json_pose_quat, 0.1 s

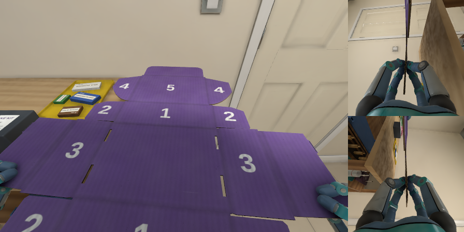R 237 -209 133, 52 86 2, 55 -35 76, 1, tips 0 -6 123, 8 0 123, 0 8 123, -6 0 123. L 275 262 131, 64 -77 4, -49 -44 -75, 1, tips 0 6 122, 8 0 123, 0 -8 123, -6 0 122. Base. Head 0 40. Camera 160 0 349, 76 0 -64, 0 -100 0
{"right": {"position": [0.237, -0.209, 0.133], "rotation": [0.061, -0.412, -0.568, -0.710], "gripper": 0.001, "thumb": [0.000, -0.006, 0.123], "index": [0.008, 0.000, 0.123], "middle": [0.000, 0.008, 0.123], "ring": [-0.006, 0.000, 0.123]}, "left": {"position": [0.275, 0.262, 0.131], "rotation": [0.011, 0.448, -0.527, 0.722], "gripper": 0.001, "thumb": [0.000, 0.006, 0.122], "index": [0.008, 0.000, 0.123], "middle": [0.000, -0.008, 0.123], "ring": [-0.006, 0.000, 0.122]}, "base": [0.000, 0.000, 0.000], "head": [0.001, 0.701]}

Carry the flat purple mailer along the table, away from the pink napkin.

{"right": {"position": [0.252, -0.212, 0.118], "rotation": [0.069, -0.405, -0.573, -0.709], "gripper": 0.000, "thumb": [0.001, 0.022, 0.100], "index": [-0.028, -0.002, 0.088], "middle": [0.001, -0.028, 0.088], "ring": [0.028, -0.003, 0.092]}, "left": {"position": [0.279, 0.260, 0.116], "rotation": [0.002, 0.453, -0.522, 0.723], "gripper": 0.000, "thumb": [0.001, -0.015, 0.107], "index": [-0.026, -0.003, 0.092], "middle": [0.001, 0.029, 0.086], "ring": [0.030, -0.002, 0.081]}}
